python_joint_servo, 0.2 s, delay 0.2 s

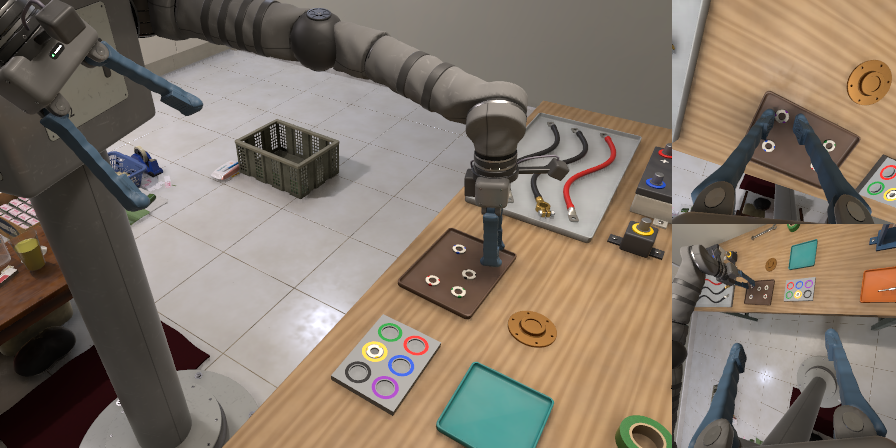R joints 78 58 -35 143 -126 119 44, 390 -178 333, 50 35 -79, 5 -93 -38, 124. L joints 85 5 -100 27 -112 88 -2, 757 149 34, 14 0 -99, 1 -100 0, 30. Camera 754 -587 613, -29 74 -60, 94 35 -1
right.servo_j([1.362, 1.020, -0.613, 2.502, -2.196, 2.072, 0.777])
right.gripper.move(0.124)
left.servo_j([1.486, 0.090, -1.741, 0.479, -1.955, 1.528, -0.041])
left.gripper.move(0.030)

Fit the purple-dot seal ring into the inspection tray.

left.servo_j([1.480, 0.095, -1.734, 0.480, -1.954, 1.501, -0.050])
left.gripper.move(0.025)
